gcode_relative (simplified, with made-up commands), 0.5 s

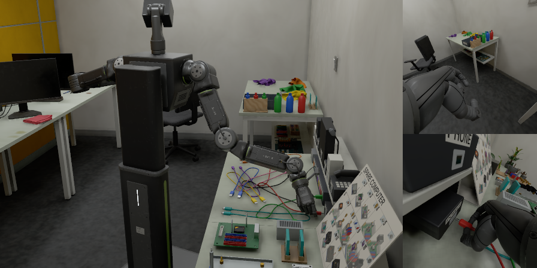R -43 -756 10, 14 -36 -92, -93 -36 0, 3, tips 17 27 91, 15 47 92, 5 38 52, -9 36 47, -19 35 42. L 423 300 262, 4 -50 -87, -100 -9 0, 20, tips 14 -17 91, 14 -62 91, 5 -36 62, -8 -34 55, -18 -33 50. Base. Camera -1482 -1071 812, 83 47 -31, 48 -87 -2

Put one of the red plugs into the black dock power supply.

T1 G91 G1 X1.5 Y-4.6 Z0.5 A-0.4 B-0.2 C1.3 S0.2
